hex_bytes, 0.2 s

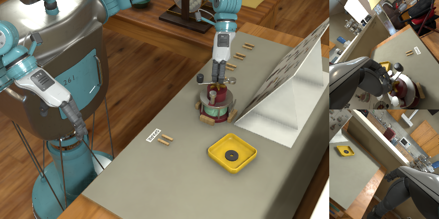R -248 629 641, 0 100 0, 83 0 -55, 96, tips 15 -12 123, 21 106 124, 4 106 125. L 141 780 984, 0 100 0, 10 0 100, 17, tips 16 -32 124, 24 -63 125, 6 -63 125. Base. Camera 944, -2 68 73, 100 3 0

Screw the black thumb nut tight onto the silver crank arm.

8008008008008008000008008008008008008008008008007F77FE801806801D29FB6800800800800800800800800800800800800
